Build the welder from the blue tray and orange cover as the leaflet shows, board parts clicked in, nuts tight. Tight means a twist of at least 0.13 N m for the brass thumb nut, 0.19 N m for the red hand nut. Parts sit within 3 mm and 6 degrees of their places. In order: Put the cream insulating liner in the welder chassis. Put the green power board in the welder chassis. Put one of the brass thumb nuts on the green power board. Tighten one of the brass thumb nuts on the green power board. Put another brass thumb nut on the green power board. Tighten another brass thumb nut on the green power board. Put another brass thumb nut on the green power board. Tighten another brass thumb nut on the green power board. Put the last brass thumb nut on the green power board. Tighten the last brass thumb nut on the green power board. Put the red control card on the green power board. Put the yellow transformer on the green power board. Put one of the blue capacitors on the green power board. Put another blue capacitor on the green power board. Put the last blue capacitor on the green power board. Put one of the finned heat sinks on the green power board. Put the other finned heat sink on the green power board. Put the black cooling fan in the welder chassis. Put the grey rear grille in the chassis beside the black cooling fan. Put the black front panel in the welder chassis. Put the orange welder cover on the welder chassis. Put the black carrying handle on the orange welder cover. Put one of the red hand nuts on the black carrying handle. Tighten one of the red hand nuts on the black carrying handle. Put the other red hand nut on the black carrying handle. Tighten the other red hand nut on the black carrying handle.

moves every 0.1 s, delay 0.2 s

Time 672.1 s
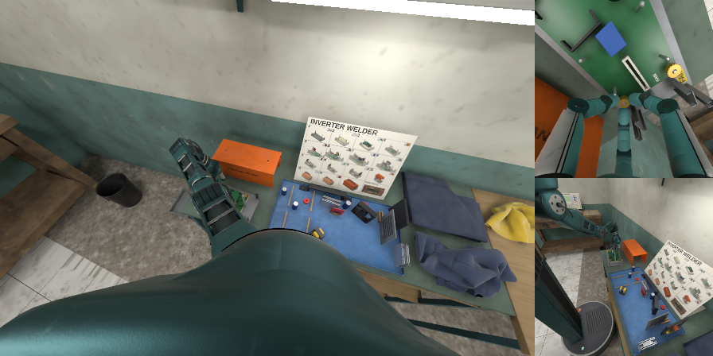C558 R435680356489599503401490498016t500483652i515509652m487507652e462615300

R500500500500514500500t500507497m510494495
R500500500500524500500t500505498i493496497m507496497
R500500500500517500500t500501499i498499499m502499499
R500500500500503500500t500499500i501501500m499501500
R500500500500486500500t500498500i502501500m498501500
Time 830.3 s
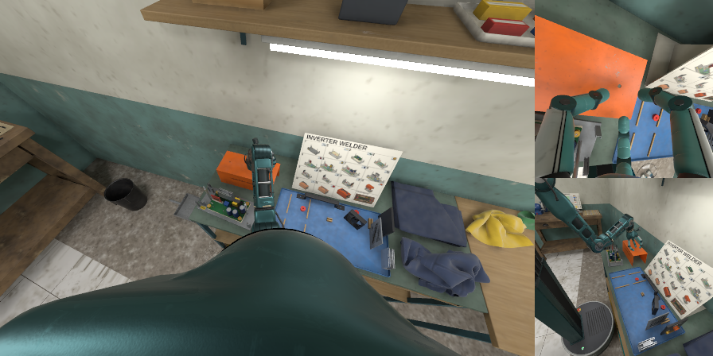C558 R500672369536590525586479453050t500467652i528516652m471517652e499640284

R554497498493479480500
R551498496492477482500
R549499494490476483500
R546499493490476485500
R543500492490476487500
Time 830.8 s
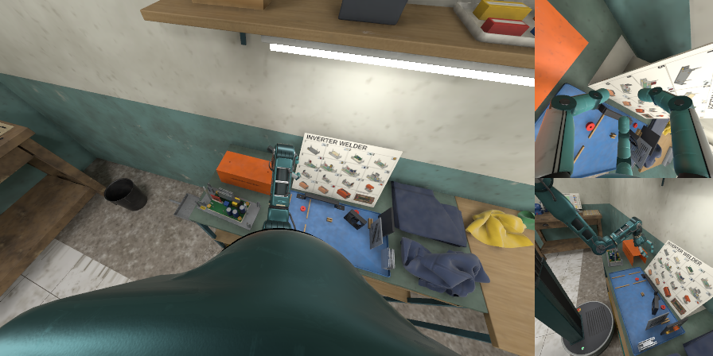C558 R532671369555575537582444492050t500467652i528516652m471517652e507639285

R541501490490474489500
R539501490490473490500
R537502490491473491500
R536502489492473492500
R535501488493472492500
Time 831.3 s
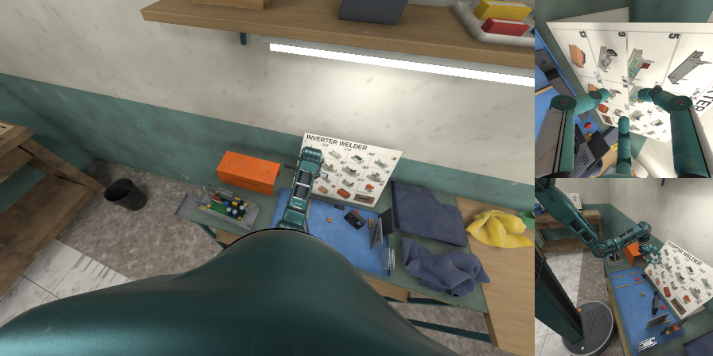C558 R553671365552570549562430535050t500467652i528516652m471517652e516639284

R534500488494472491500
R534499487495472490500
R534498485495472489500
R533499482495473488500
R533500479495473488500
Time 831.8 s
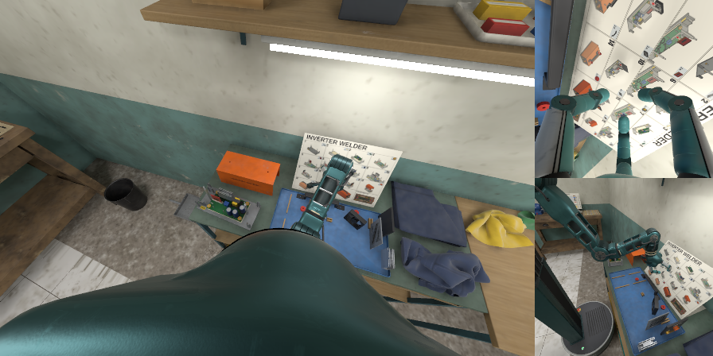C558 R575671359531570564517430569050t500467652i528516652m471517652e526638281

R533500476493474487500
R533500473492475486500
R532502468490475486500
R532503464488476486500
R531504459486477487500
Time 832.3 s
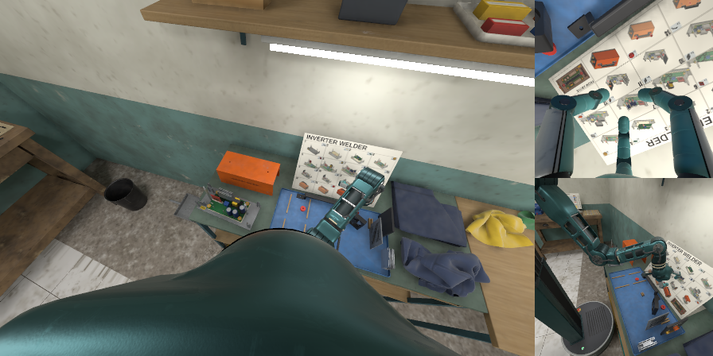C558 R593671347514573567465440572050t500467652i528516652m471517652e534637276

R530505454484478488500
R528506451482480489500
R526506448481481491500
R523505446480482493500
R519505445480484495500
